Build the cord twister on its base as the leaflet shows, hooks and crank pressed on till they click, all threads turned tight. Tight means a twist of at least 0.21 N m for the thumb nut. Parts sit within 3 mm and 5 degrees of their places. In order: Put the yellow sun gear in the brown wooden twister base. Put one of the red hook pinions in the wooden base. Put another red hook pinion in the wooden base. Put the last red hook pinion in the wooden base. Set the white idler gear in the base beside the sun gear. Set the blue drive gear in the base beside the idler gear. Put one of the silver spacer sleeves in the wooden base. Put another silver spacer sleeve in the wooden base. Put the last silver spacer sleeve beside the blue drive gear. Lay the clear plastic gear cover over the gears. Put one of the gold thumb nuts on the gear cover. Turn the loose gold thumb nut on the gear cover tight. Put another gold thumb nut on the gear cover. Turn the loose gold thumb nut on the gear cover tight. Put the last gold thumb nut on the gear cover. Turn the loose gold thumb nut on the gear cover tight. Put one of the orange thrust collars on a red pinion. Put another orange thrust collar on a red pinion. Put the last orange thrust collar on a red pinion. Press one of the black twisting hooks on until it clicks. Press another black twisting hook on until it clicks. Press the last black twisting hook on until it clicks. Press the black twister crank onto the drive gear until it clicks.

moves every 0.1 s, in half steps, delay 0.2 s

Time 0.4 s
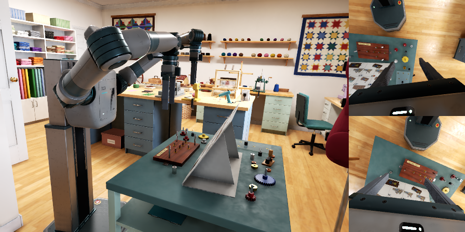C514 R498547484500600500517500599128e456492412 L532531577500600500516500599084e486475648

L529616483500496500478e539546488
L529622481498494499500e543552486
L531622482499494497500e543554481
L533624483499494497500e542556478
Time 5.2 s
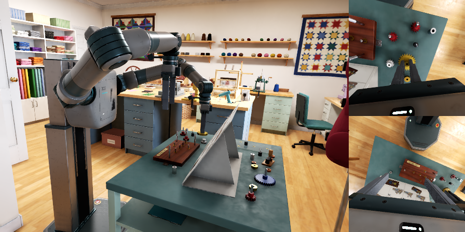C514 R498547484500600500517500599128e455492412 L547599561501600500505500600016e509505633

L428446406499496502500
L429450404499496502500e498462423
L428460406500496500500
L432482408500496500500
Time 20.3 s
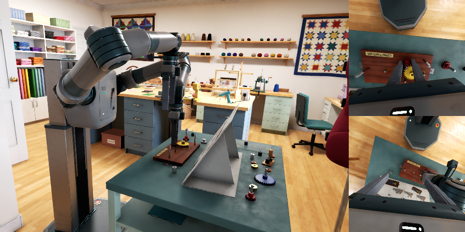C514 R498547484500600500517500599128e455492412 L507603518500600500517500598031e511498595

L507402521500500500507e479450537
L518412545500502500500e482460558
L530434569500504500500e488478579
L542462595500504500500e492498597
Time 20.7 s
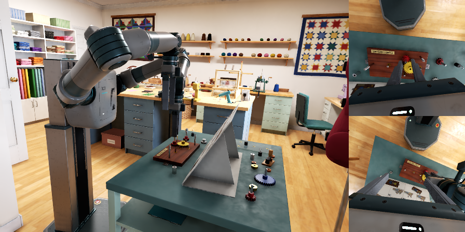C514 R498547484500600500517500599128e455492412 L507590520500600500517500598032e508491599

L550486610500506500500e495512605
L553510614e497524604
L550526610502506501500e499534596
L540542594e502540577
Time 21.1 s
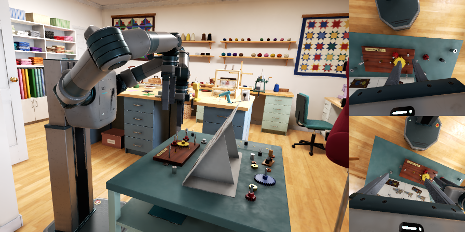C514 R498547484500600500517500599128e455492412 L514581534500600499520501598038e506488615

L532550574502504501500e503540557
L521554548
L513550529501502498500
L504534513
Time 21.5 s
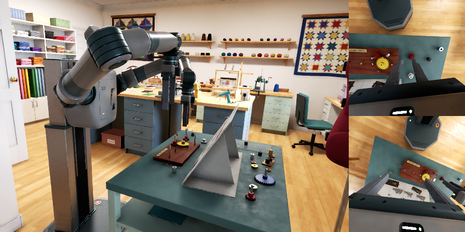C514 R498547484500600500517500599128e455492412 L522588551500600500523500597038e505494630

L500516504
hold
hold
hold
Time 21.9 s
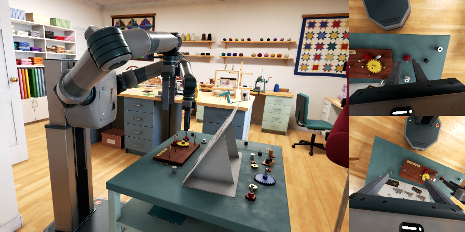C514 R498547484500600500517500599128e455492412 L524595555500600500524500597038e506498633

hold
hold
hold
L498498499
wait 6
L499516502
L499536502
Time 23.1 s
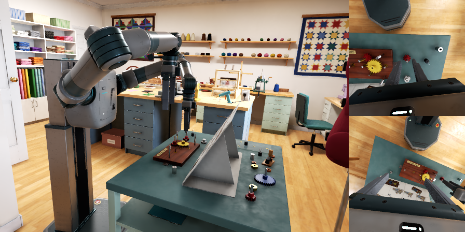C514 R498547484500600500517500599128e455492412 L524595554500600500524500597038e506498633

L499552502
L497552501
L498546499e512524490
L497534501
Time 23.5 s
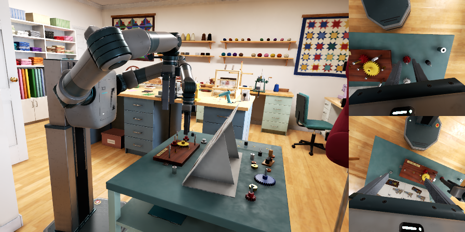C514 R498547484500600500517500599128e455492412 L524601555500600500524500597038e508501632

L498520499
L497508501
hold
hold
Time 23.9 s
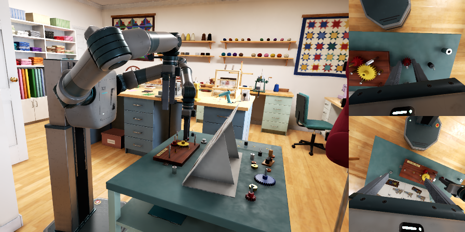C514 R498547484500600500517500599128e455492412 L524607554500600500524500597038e509505631

L499498502500500500462
hold
hold
hold
hold
